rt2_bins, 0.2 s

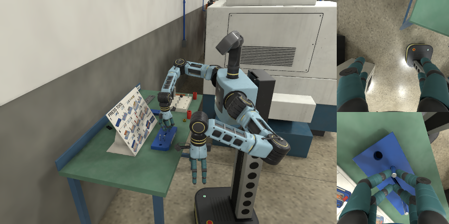R 421 -96 920, -4 4 -100, -69 72 5, 5, tips 18 -9 130, 19 12 130, -19 5 131, -19 -6 131. L 299 482 1080, 0 0 -100, 0 -100 0, 112, tips 19 66 131, 19 -66 131, -19 -66 131, -19 66 131. Base. Camera 413 1210 1738, 0 -88 -47, -100 2 -3

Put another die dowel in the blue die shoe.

0 127 124 141 128 128 128 225 128 124 128 128 132 128 128 132 128 128 125 128 128 128 128 128 128 128 0 128 128 128 128 128 128 128 128 128 128 128 128 128 128 128
